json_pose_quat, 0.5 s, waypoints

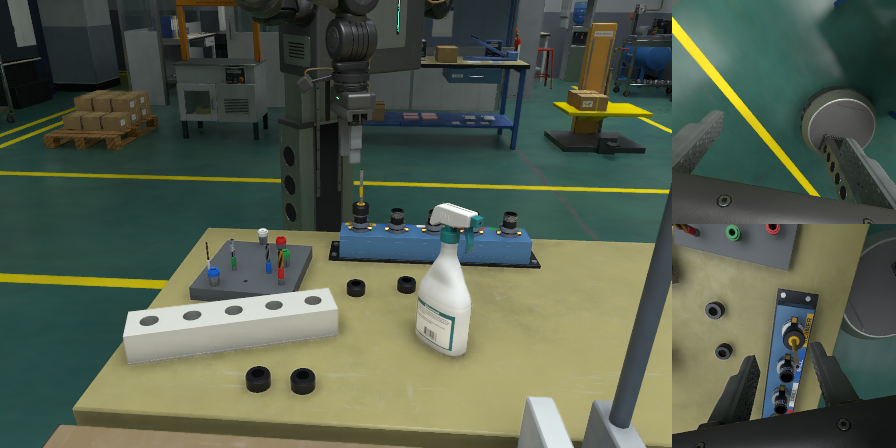R 414 -305 227, 0 0 -100, -94 35 0, 48. L 376 511 440, 0 0 -100, 0 -100 0, 110. Base. Camera 1182 -933 503, -73 56 -39, 61 79 0
{"right": {"position": [0.414, -0.305, 0.227], "rotation": [0.000, -0.568, 0.823, -0.001], "gripper": 0.048}, "left": {"position": [0.376, 0.511, 0.440], "rotation": [0.001, 1.000, 0.000, -0.001], "gripper": 0.110}, "base": [0.000, 0.000, 0.000]}

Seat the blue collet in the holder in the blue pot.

{"right": {"position": [0.405, -0.426, 0.196], "rotation": [-0.001, -0.874, 0.487, 0.002], "gripper": 0.034}, "left": {"position": [0.375, 0.510, 0.441], "rotation": [0.000, 1.000, 0.000, 0.000]}}
